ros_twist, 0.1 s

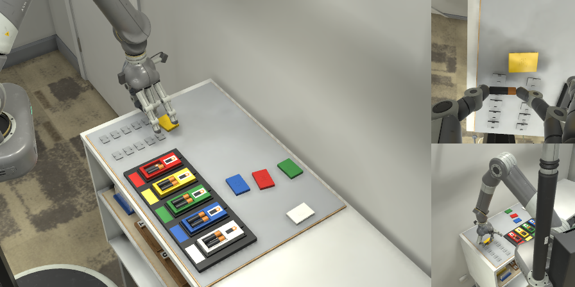R 470 239 74, 1 -3 -100, 37 -93 3, 46, tips 0 -36 176, 30 113 166, 0 33 178, -30 113 166. Base. Camera 299 -1163 1248, 19 70 -69, 96 -29 -2

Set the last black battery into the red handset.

twist: {linear: {x: -0.022, y: -0.192, z: 0.034}, angular: {x: 0.01, y: -0.01, z: 1.31}}
gripper: {position: 0.031}
thumb: {thumb_x: 0.000, thumb_y: 0.000, thumb_z: 0.000}
index: {index_x: 0.000, index_y: 0.000, index_z: 0.000}
middle: {middle_x: 0.000, middle_y: 0.000, middle_z: 0.000}
ring: {ring_x: 0.000, ring_y: 0.000, ring_z: 0.000}
cmd_vel: {linear: {x: 0.000, y: 0.000}, angular: {z: 0.00}}
